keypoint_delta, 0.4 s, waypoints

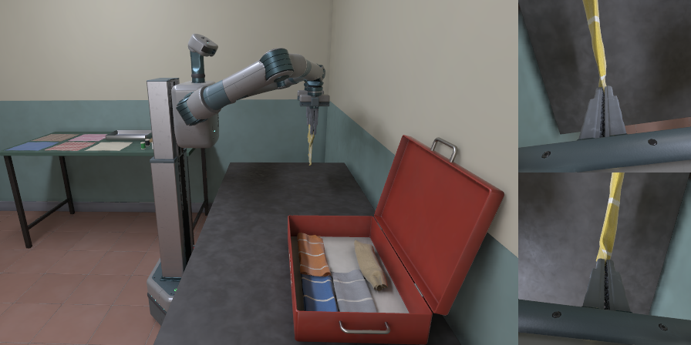R 245 335 1603, 0 100 2, 100 0 -5, 3. L 256 334 1810, 0 100 -1, -100 0 5, 2. Base. Camera 625, 0 31 95, 100 1 0

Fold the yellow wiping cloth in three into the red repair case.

R501501500505500500496500500 L501501501503500499494500499 B500500500
